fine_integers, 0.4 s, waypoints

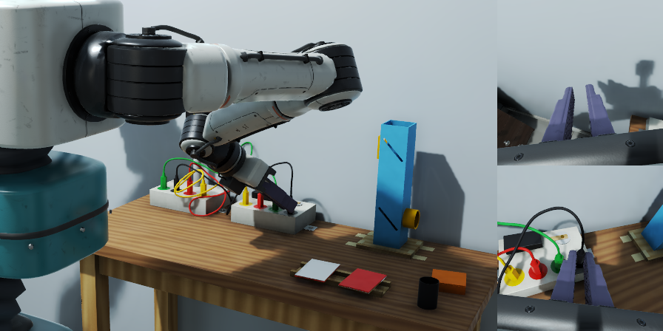R 592 -183 58, 71 -34 -62, -44 -90 -1, 13. L 585 317 327, 71 29 -64, 37 -93 -1, 20. Base. Camera -644 -724 493, 86 44 -26, 46 -89 2
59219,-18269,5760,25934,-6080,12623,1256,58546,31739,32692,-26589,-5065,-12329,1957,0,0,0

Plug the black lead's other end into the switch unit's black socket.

59167,-18283,5939,26146,-6067,12209,0,58692,31675,32679,-26593,-5060,-12295,1957,-14,0,0
